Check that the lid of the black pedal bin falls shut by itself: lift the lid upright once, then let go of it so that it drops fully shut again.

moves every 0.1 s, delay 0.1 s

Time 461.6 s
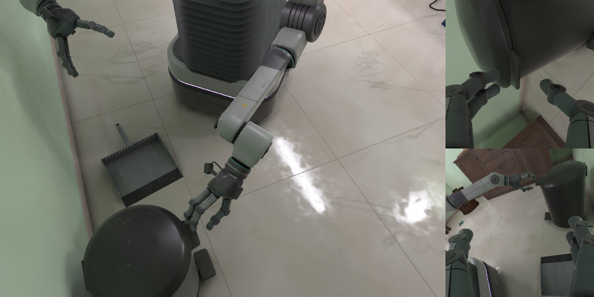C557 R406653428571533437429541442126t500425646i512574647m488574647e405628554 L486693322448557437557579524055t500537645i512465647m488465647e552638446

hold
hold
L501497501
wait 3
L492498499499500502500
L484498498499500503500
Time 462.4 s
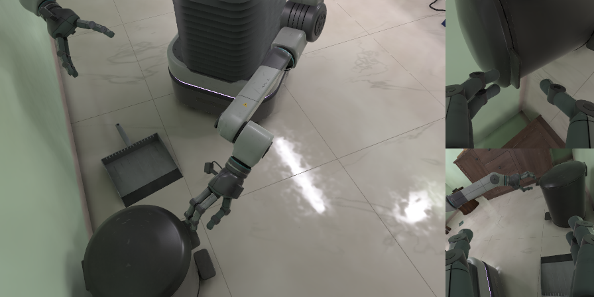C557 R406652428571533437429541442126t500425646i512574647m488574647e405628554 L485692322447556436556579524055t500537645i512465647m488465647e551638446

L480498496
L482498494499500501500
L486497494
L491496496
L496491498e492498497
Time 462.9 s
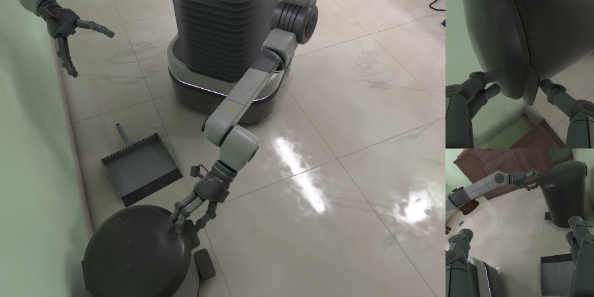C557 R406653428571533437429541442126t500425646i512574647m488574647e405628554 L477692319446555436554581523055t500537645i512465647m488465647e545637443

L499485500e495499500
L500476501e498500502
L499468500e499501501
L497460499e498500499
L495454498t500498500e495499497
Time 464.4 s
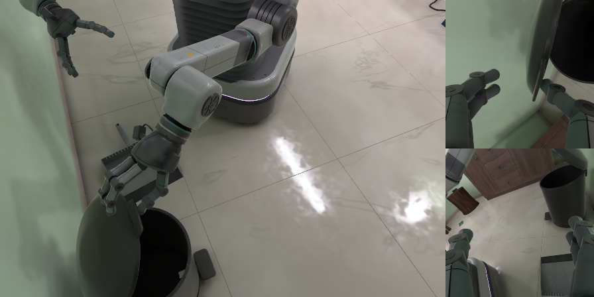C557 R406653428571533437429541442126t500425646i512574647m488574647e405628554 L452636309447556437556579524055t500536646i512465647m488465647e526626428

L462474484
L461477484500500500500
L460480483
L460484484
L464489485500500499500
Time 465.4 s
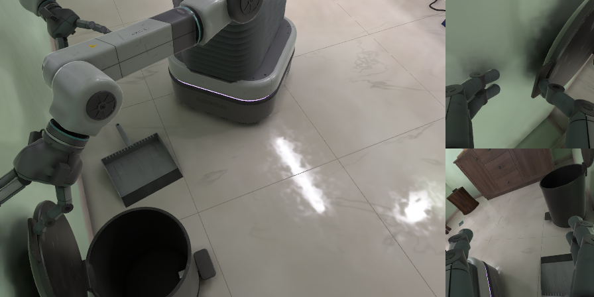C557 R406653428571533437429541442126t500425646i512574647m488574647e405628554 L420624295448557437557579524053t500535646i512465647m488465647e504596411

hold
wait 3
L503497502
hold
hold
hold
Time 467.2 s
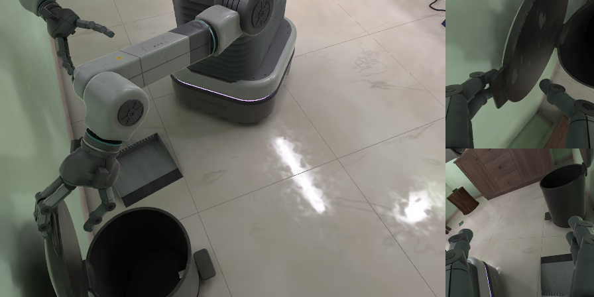C557 R406653428571533437429541442126t500425646i512574647m488574647e405628554 L437638303458569441568567529054t500536646i512465647m488464647e514613418

L514499506
hold
hold
hold
hold
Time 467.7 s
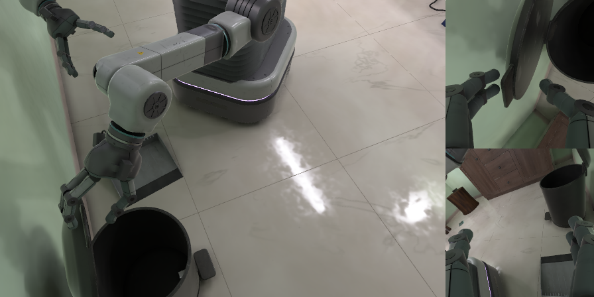C557 R406653428571533437429541442126t500425646i512574647m488574647e405628554 L442639305458569441568567530054t500536646i512465647m488464647e516615420

hold
L500498500
hold
hold
hold
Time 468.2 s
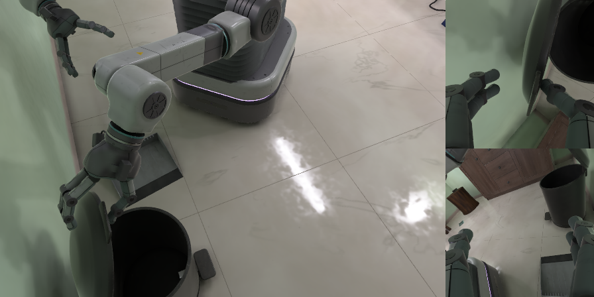C557 R406653428571533437429541442126t500425646i512574647m488574647e405628554 L442639304458569441568567530055t500537646i512465647m488464647e516615419

L502484501t500506500i500494500m500495500
L505470502t500513500i500489500m500489500
L509457505499500501500t500520499i500484500m500484500
L513456508499500502500t500521499i500482500m500482500
L518457512t500517500i500481500m500482500e501503502
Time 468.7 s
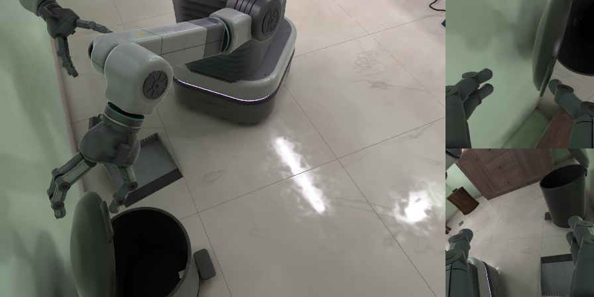C557 R406652429571533437429541442126t500425646i512574647m488574647e405628554 L445624306457568440567568529089t500556645i512450647m488449647e516615419

L523461517500500502500t500514500i500482499m500482499
L528469523t500515500i500486500m500486500
L532475527499500501500t500509500i500488499m500488499
L530484526499500501500t500505500i500493500m500493500
L526489524
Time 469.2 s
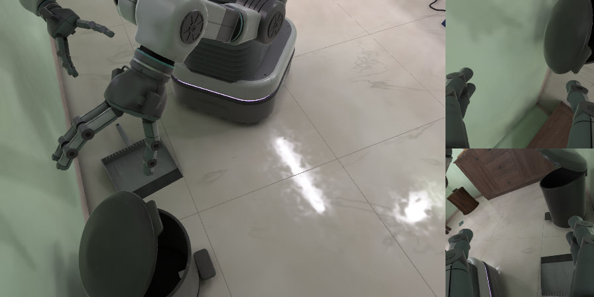C557 R406653428571533437430541442126t500425646i512574647m488574647e405628554 L459609318455566440565570528126t500575645i512427646m488427646e521622425

L519494518
L514496513
L508498506
hold
hold
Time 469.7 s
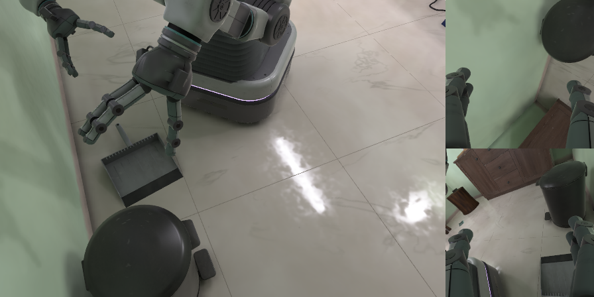C557 R406653428571533437429541442126t500425646i512574647m488574647e405628554 L465607324455566440565570528126t500575645i512426647m488426647e523625429

hold
hold
hold
hold
hold
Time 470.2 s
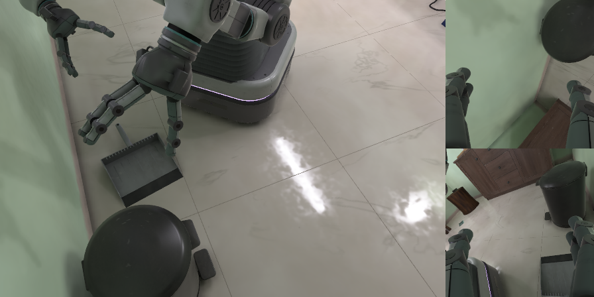C557 R406653428571533437429541442126t500425646i512574647m488574647e405628554 L465607324455566440565570528126t500575645i512426647m488426647e523625428

hold
hold
hold
hold
hold
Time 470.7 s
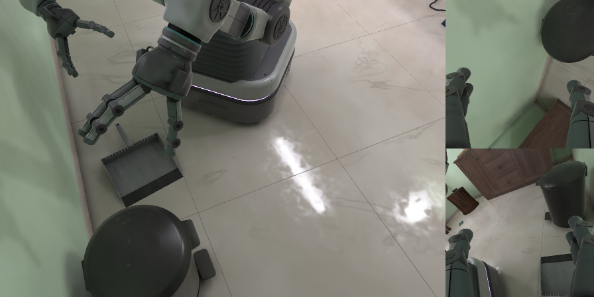C557 R406653428571533437429541442126t500425646i512574647m488574647e405628554 L465607324455566440565570528126t500575645i512426647m488426647e523625428

done
